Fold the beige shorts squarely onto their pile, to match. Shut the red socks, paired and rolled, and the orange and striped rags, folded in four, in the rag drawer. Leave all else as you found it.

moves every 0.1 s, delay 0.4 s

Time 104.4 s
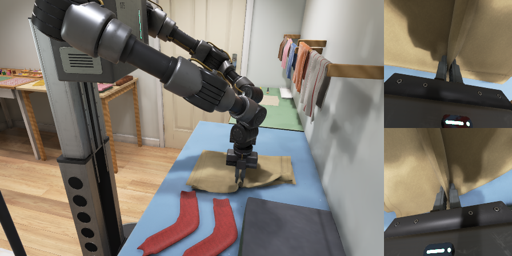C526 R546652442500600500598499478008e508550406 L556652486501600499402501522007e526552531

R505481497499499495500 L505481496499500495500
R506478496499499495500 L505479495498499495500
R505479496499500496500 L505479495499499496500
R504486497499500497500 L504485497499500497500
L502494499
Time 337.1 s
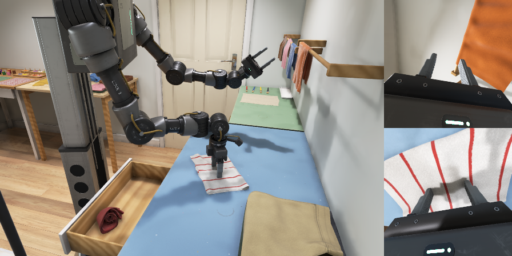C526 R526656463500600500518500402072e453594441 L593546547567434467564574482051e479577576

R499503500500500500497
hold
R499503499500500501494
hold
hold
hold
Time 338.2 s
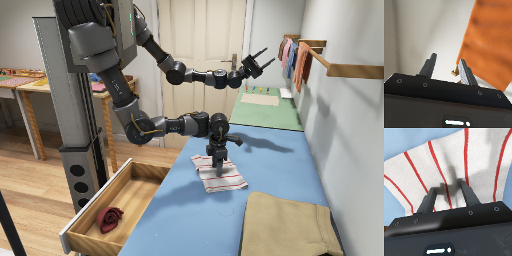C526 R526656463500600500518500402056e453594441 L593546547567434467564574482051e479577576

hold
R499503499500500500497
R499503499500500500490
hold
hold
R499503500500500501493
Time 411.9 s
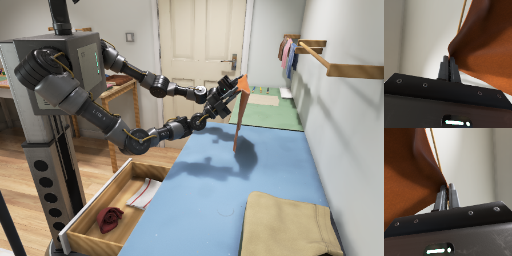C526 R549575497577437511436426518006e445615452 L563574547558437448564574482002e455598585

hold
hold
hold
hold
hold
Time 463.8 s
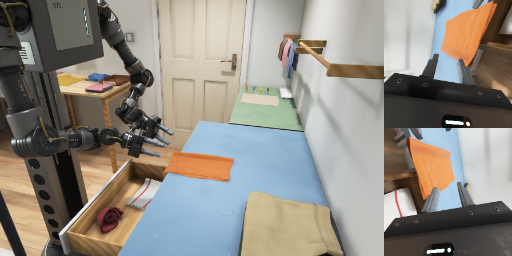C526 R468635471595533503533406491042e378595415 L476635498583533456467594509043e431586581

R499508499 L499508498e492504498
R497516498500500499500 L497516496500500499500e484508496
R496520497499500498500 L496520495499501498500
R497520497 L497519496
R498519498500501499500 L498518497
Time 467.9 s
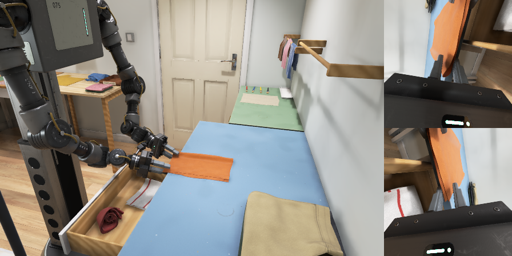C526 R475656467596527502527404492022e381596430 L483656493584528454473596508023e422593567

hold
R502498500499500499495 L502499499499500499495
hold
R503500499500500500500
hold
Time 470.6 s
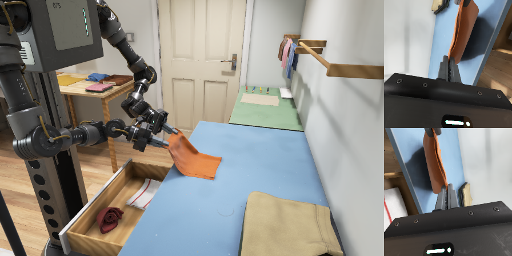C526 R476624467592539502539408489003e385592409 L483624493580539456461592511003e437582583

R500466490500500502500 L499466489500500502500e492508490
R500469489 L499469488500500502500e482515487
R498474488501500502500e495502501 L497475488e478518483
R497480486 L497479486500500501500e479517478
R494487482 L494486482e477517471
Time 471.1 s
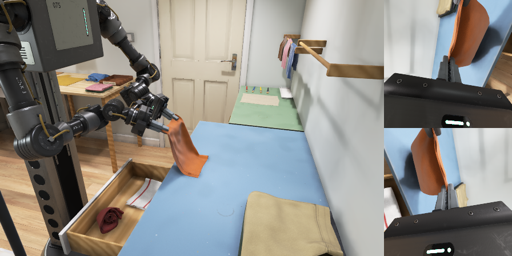C526 R476608464591542503542410488003e387591407 L484608491579542456458590512003e440580583

R491491477500501501500 L491491477501500502500e472518464
R488494472500501502500 L487494472e464520457
R485495470501500502500 L485495469e458519452
R483496472501500502500 L483496472500499501500e457515455
R483498478501500502500 L483498478500499502500e460510462
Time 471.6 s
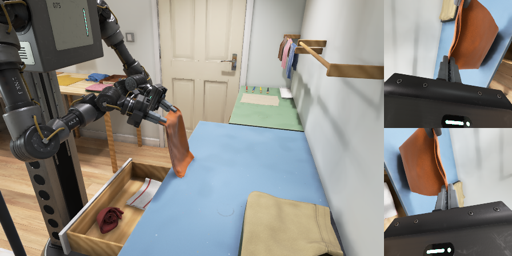C526 R474597457590544503544411488003e386591404 L482597483578545456456589512003e431588574

R482502488501500503500 L481501488501500504500e461507472
R479505496501500505500e476506503 L478505496501500505500e457506477
R474508502501500506500e464515518 L474508501501500505500e449504482
R469510504501500506500e454518527 L469510504502500505500e443502484
R468512505501500505500e453515529 L467511505502500505500e444499487
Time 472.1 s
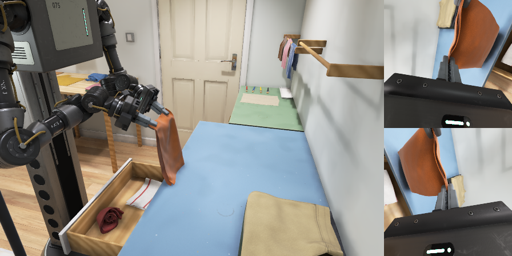C526 R467595444588547504547413486003e379587391 L474595470576548457453587513003e412596553

R469512505502501505500e456511528 L469511506502499505500e450497490
R473512506502501505500e464508526 L473512506501499506500e460496494
R477510507501500505500e468506525 L477510507501500505500e473497499
R479510507501500505500e469504525 L478510507502500505500e485498503
R478510507501500505500e471502522 L478509506502500505500
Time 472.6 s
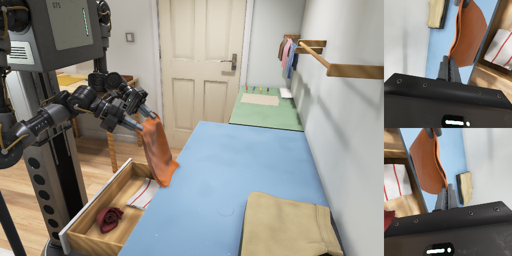C526 R453600445583555505555418485003e362592398 L460600471572556458445582516003e388598544

R479509506501500505500 L479510506502500505500
R479509505501500505500 L479510505501500505500e490499503
R480510505502500505500e478499515 L480510505501500505500e492499504
R483509506502501505500e476497516 L483509505501500505500e491498502
R489506504e483497512 L489506504
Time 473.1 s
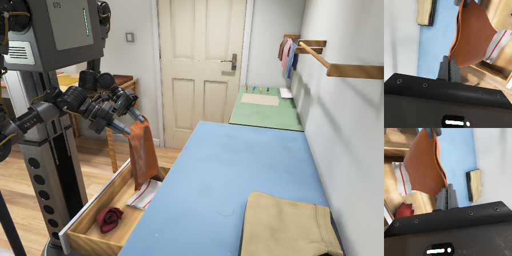C526 R441605448578562506562423483003e345595410 L449605474567563460438577517003e374596544

R495502502500500501500e493499506
Re498500501
hold
hold
hold
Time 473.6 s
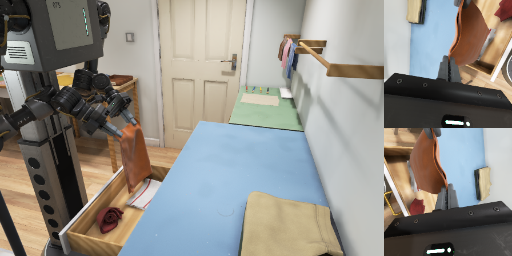C526 R433609451574567507567428481003e335594417 L440609477562568461433572518003e369595546

hold
R500500500
hold
hold
hold
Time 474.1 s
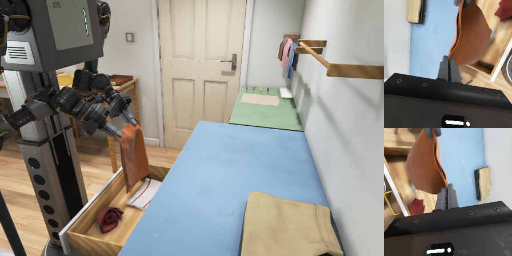C526 R433609451574567508567428481003e335594417 L441609477562568461433572519003e369595546

hold
hold
hold
hold
hold
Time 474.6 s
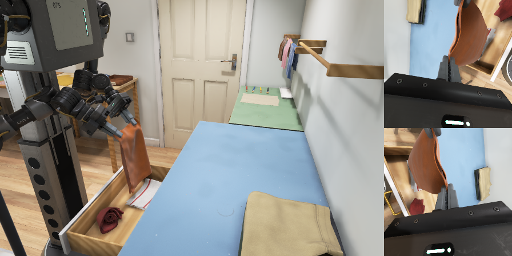C526 R433609450574567508567428481003e335594417 L441609477562568461433572519003e369595546

hold
hold
hold
B496500493
B489500482
B485500475
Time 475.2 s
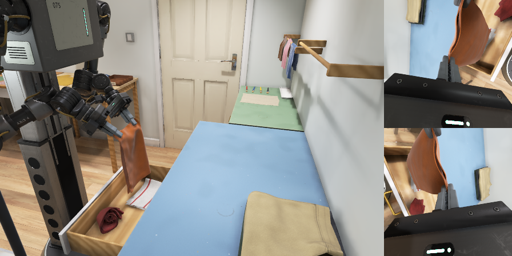C526 R433609450574567508567428481003e335594417 L441609477562568461433572519003e369595546

B488500481
hold
hold
hold
hold
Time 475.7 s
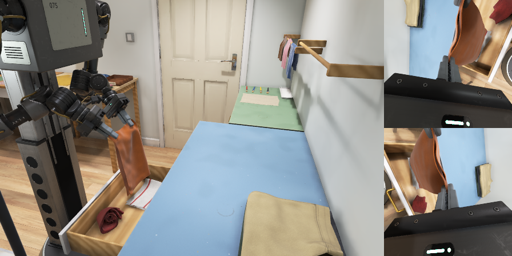C526 R428609448574567505566428478003e328594419 L437609474560568458434572521003e367595546

hold
hold
hold
hold
hold
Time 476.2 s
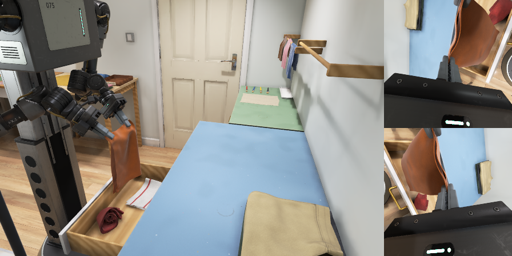C526 R426609448574567503566428477003e325594419 L435609473560568457434572522003e367595546

hold
hold
hold
hold
hold
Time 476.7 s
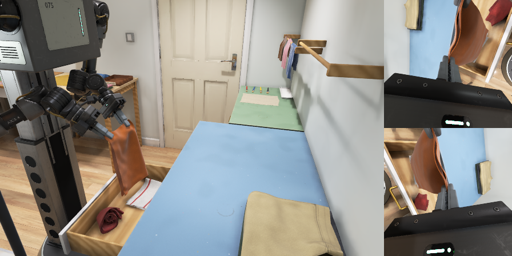C526 R426609448574567503566428477003e325594419 L435609473560568457434572522003e367595546

hold
hold
hold
hold
hold
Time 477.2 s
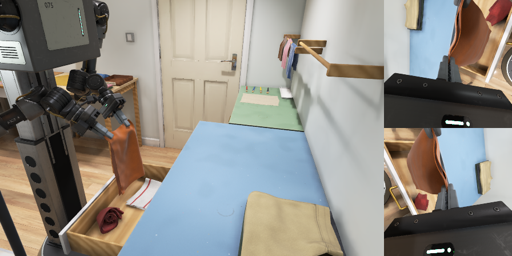C526 R426609448574567503566428477003e325594419 L434609473560568457434572522003e367595546

hold
hold
R503506500500500501500 L503506500501500501500e497499499
R507512500501500502500 L507512499501500502500e497499499
R510513499501499502500 L509513498501500502500e505501501
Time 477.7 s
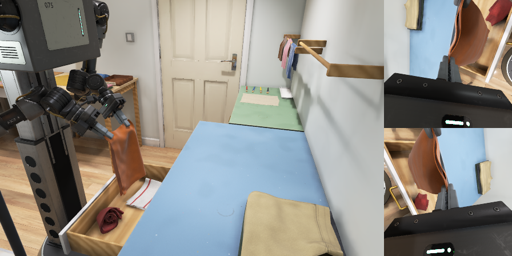C526 R426609448574567503566428477003e325594419 L434609473560568457434572522003e367595546

R510511497501499502500 L509511498501499502500e514504503
R510510497501499502500 L510510498
R510509498 L510510498500500502500
R511510497501499502500 L511509497500500502500
R512510496501498502500 L511510497501499502500
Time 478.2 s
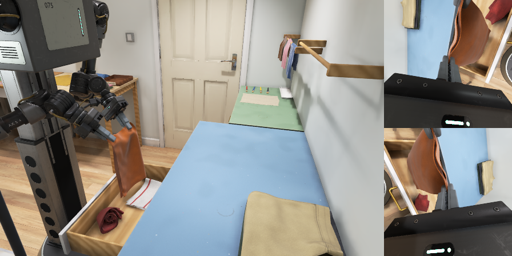C526 R428613448573568504567429477003e331594411 L437613473559569458433571523003e369596547

R514511495501498503500 L513512495501498502500
R515513495501498503500 L514514494501499503500
R517515495501498503500 L516516495501499504500
R518517495501498504500 L518517496501499504500
R519519495502498504500 L519519496501499504500
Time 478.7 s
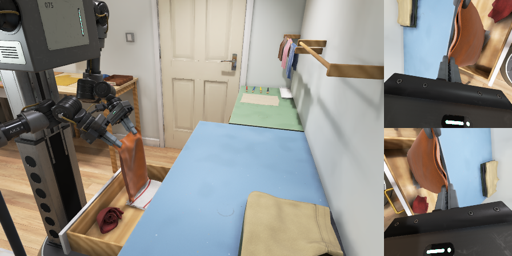C526 R434617446571570506569431477003e338592400 L442617472557571460431569523003e375597547

R520520495502498505500 L519521495501499504500
R519522495502498505500 L519521495501499504500
R518521495502499505500 L518520495501499504500
R517520496502499504500 L517519496501499504500
R517518496501499504500 L516519496500500504500
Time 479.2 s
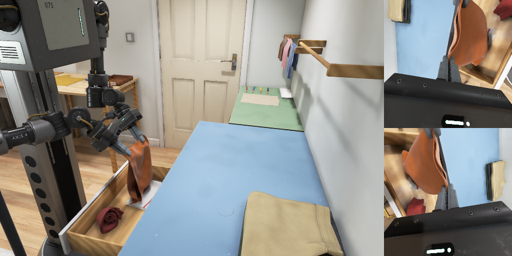C526 R442625443567573508573435478003e351585384 L450625469554575462426564522003e383598547

R516519496501500504500 L515519496500500504500
R516518497501500504500 L515518496501500504500
R515518497501500504500 L515517497501500503500
R515517497501500504500 L515517497501500503500
R514517497501500504500 L514517497501500504500
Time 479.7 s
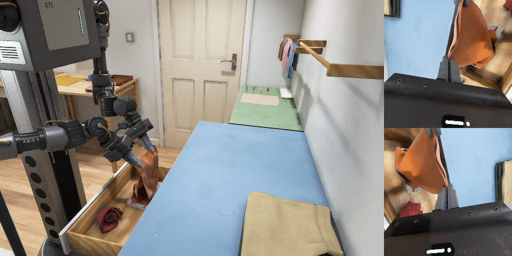C526 R453637440561578511578442478003e362584384 L460637466549580465422558522003e388598545

R512516498501500504500 L513516498501500504500
R508510499 L508510499
hold
R500500500 L500500500
hold
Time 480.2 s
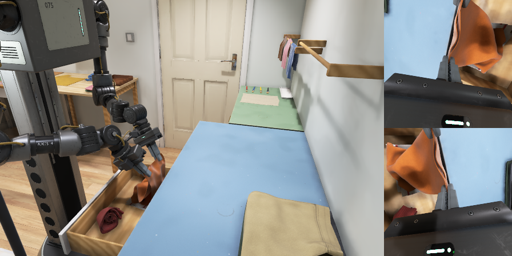C526 R460646439556582513582448477003e369585388 L467646465544583467418552523003e392597539

hold
hold
R501489500499500498500 L501489500499500498500
R501478499499500495500 L501478499499500496500
R501473498498500494500 L501473499498500494500
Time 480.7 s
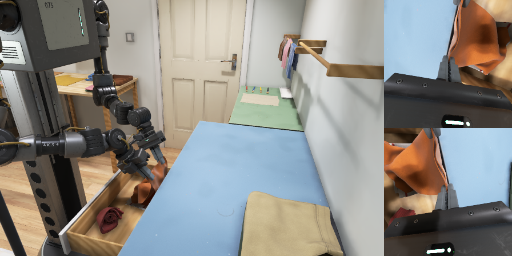C526 R461647438555583513583449476003e370585388 L469647464543584467417551523003e393597538

R501475498498500494500 L502475498498500494500
R503477498499500494500 L503477498498500494500
R503479498499500494500 L504478498499500494500
R503481498498500494500 L503480498499500494500
R502482499498500495500 L503481498499500494500
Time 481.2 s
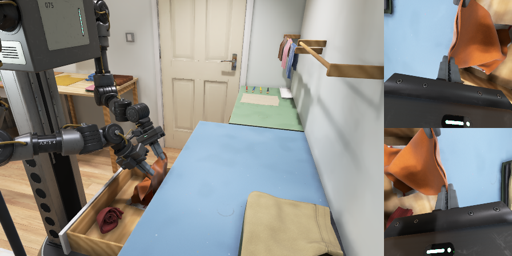C526 R462639438560579511579444478003e368584385 L469639464548581465421557522003e394597541

R503482499498500495500 L503482499498500495500
R503483499499500494500 L503484499498500495500
R504485499499500494500 L503486498498500494500e499500500
R503488499498500495500 L503488498499500494500
R502492499499500496500 L502492499
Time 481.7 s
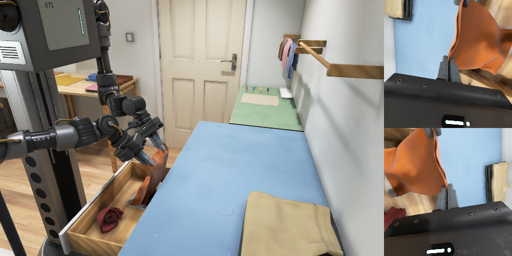C526 R463630437566574510574436479003e367582383 L471630463555575463426564521003e396597543

L501496500
hold
hold
hold
hold
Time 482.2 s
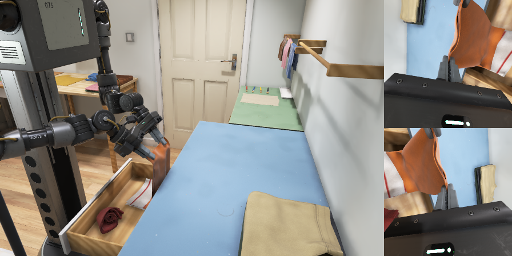C526 R464624437572569508569430481003e366582382 L472624463561570462432570520003e397597543

hold
R495500502 L494501502
R490501503e495499498 L489502503
R486502504 L486502504
R486502504 L486502504
R486502504 L486502504
R487502503 L487502504
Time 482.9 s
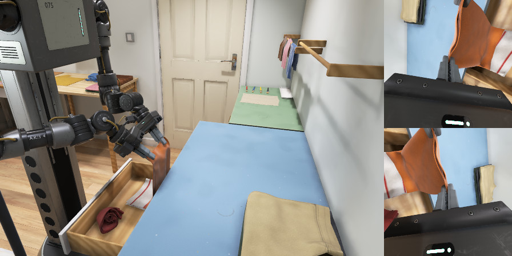C526 R464624437573568508568430480003e365582381 L471624463561570462432570520003e397597544

R486502503 L487502505
R487502504 L487502504
R486502504 L486502504
R487501504 L487502504
R487502504499501500500 L487502504500501500500
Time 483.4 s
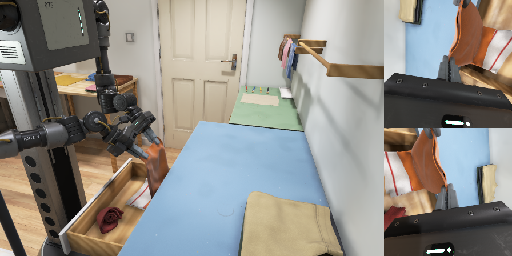C526 R457625439573568508568430480003e361582381 L464625465561570462432570520003e392598546

R487502504 L487502503
R488502504 L487502504
R487502504 L488501504
R487502504 L488501504
R487502504500501500500 L488502503
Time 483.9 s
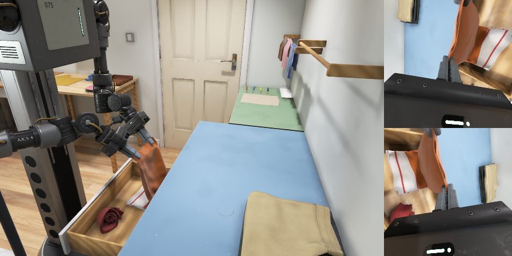C526 R450626441573568508568430480003e355584383 L457626467560570461432570520003e387598549

R488501504 L488502504500501500500
R488501504 L489501504
L493501503
R497501501
hold
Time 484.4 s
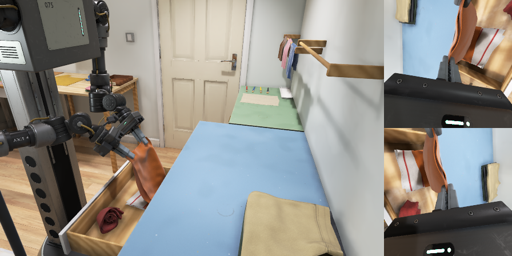C526 R444627442573568507568430480003e350586385 L452626468560570461432570520003e383598551

R500500500
hold
hold
hold
hold
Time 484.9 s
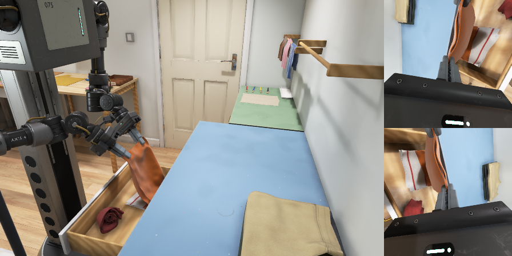C526 R441627443573568507568430480003e347586387 L449627470560570461432570521003e381598552

hold
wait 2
R500489500 L499489500499500499500
R500479500500501499500e502502502 L500479500499501499500
R500474501 L500474500
R500476501500501499500 L501476500500501499500
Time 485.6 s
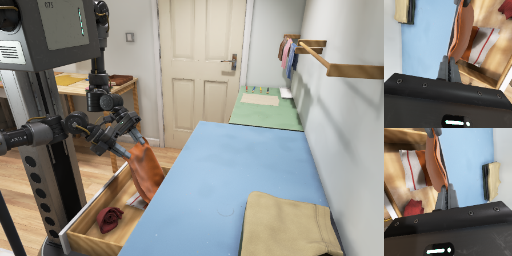C526 R441627443573568507568430480003e347587387 L449627469560570461432570521003e381598552

R500479500500501499500 L501478499
R499481500499501499500 L500481500
R495483502499501499500 L495483502500500499500e485496484
R490485504500502499500 L490485504500501499500e487497489
R485488505 L485487505e493498496
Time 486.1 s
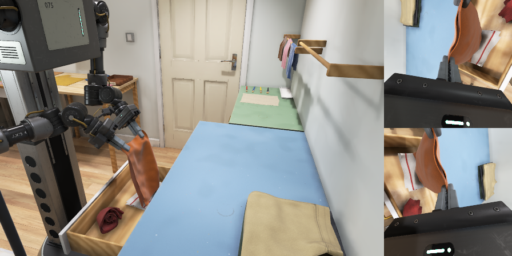C526 R441618444573568506567429479003e348588389 L449618469560569459433571521003e380598549

R482491506499502500500 L483491506500501500500e499500501
R482495505 L484495505e496499503
R484500504e475504531 L486499505e491499503
R486501503e477500519 L487500504e485498503
R487501503e478499516 L487501503e481498503
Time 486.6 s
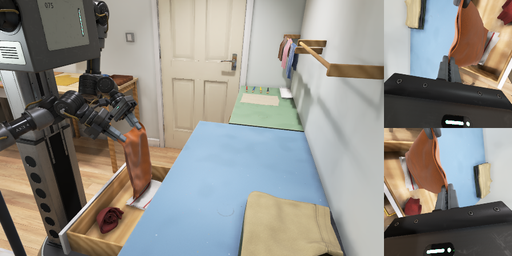C526 R437610445574567505566428478003e342593403 L446610470560568458434572522003e376597543

R488501503 L487501502e480497504
R489502504 L489502503500501500500e482497505
L493501502
R498501501
hold
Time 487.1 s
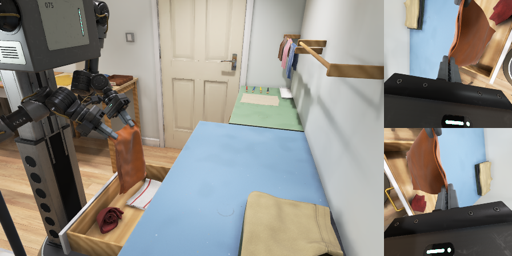C526 R429609447574567504566428478003e331595418 L438609473560568458434572522003e371596544

hold
hold
hold
hold
hold
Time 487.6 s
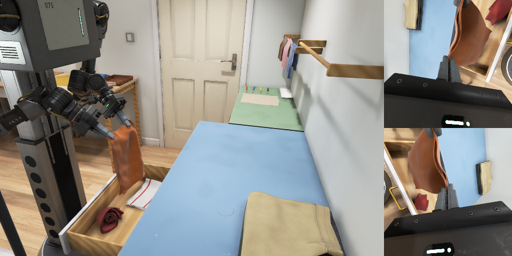C526 R426609448574567504566428478003e327595418 L435609474559568457434572523003e366595546

hold
hold
hold
hold
hold
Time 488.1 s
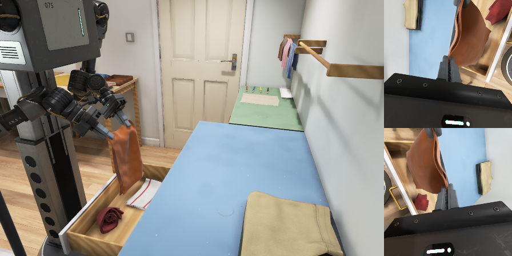C526 R426609448574567504566428478003e327595418 L435609474559568457434572523003e366595546

hold
hold
hold
hold
hold
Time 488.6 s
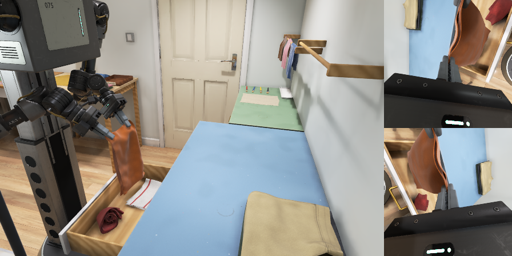C526 R426609448574567504566428478003e327595418 L435609474559568457434572523003e366595546

hold
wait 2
R503503500 L503504499e500500501
R506507499 L506508499e501499503
R509510497501500501500 L509510498501499501500e502501501
R510510497 L509510498e504501501
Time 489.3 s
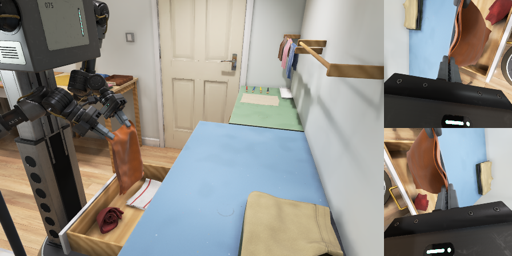C526 R426609448574567504566428478003e327595418 L435609473559568457434572523003e366595546

R510511496 L510510497500500501500e508502503
R511510496 L511511497
R512510497500499500500 L512510497500500500500
R514510497 L513511497500499500500
R516510495500499500500 L515510496
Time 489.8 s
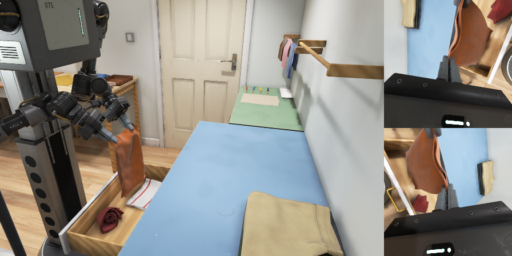C526 R430613447573568504567429477003e332594410 L439613473559569459433571523003e366595546

R517509495500498500500 L517509495500499500500
R518508494 L517509495500499500500
R518508494 L517508494
R517507495501498500500 L516508495500499500500
R515507495 L515507496
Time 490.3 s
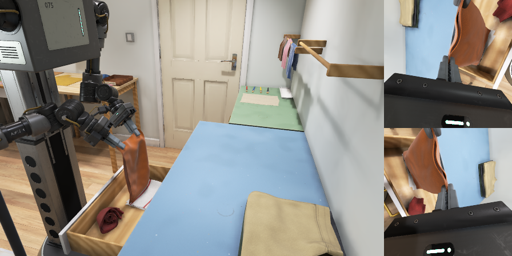C526 R437619445573568504567429478003e340591398 L445619471559569459433570522003e373597548

R514507496 L513507496499499500500
R513507496500498500500 L513506496499498500500
R514505497 L512506497
R512505497 L511505498500499500500
R508503498500499500500
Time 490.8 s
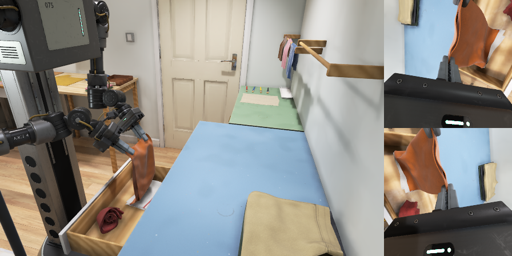C526 R445623442573568507568429479003e349587388 L453623468560570460432570521003e381598548

L502501500
hold
hold
L500500500
hold
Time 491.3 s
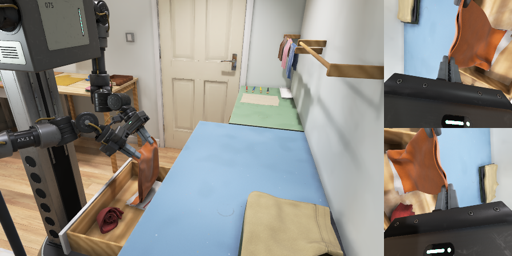C526 R451625441573568508568429481003e354585384 L458625467560569461432570519003e384598547

hold
hold
hold
R509505498500500501500 L509505497501500501500
R518510495501500503500 L517510495501500502500
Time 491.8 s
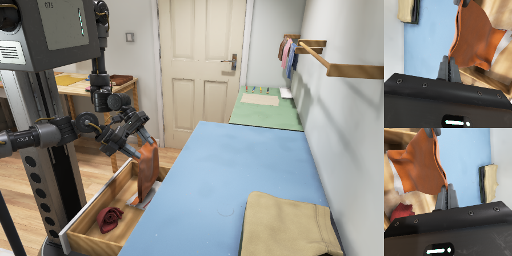C526 R451625441573568508568429481003e354585384 L458625467560569461432570520003e384598547

R521514494501500504500 L521514494501500504500
R518514494501500504500 L519514495501500504500
R513514497501500504500e515498499 L514514496501500504500
R511514497502500504500 L510514498501500504500
R508515498502500504500 L508515498501500504500
R508515498501500504500 L508515499501500504500
